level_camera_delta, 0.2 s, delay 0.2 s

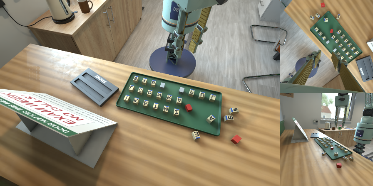R 155 359 440, 2 100 2, -94 3 -35, 51. Camera 592, -4 83 56, 100 5 0

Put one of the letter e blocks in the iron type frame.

R420564439497449502493
